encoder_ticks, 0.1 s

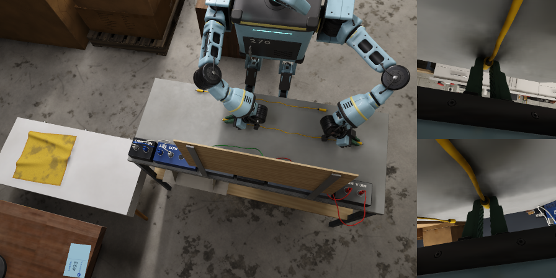R joints 105 1 -128 87 87 -101 -2, 410 -155 15, -1 -77 -64, 100 -1 0, 11. L joints 102 53 -124 104 51 -97 -27, 411 475 15, -1 76 -66, -100 0 1, 11. Torso joints 475. Base. Camera 1023 59 1441, -32 -19 -93, -23 97 -11
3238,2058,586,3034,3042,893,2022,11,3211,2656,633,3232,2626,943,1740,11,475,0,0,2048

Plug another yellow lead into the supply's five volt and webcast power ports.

3246,2070,598,3049,3046,901,2034,0,3222,2673,644,3250,2634,945,1747,0,475,0,0,2048
